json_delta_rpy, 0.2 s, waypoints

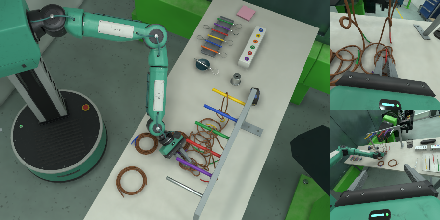R 549 -28 1291, 20 88 -44, 93 -31 -20, 110. L 654 609 872, 71 43 -56, 51 -86 0, 15. Camera 1164 370 2454, -44 13 -89, 31 95 -1

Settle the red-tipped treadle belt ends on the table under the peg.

{"right": {"position": {"x": 0.1, "y": 0.0, "z": -0.1}, "rotation": {"roll": 0.1, "pitch": 0.0, "yaw": 0.0}}, "left": {"position": {"x": 0.4, "y": 0.0, "z": 0.4}, "grip": 0.00}}
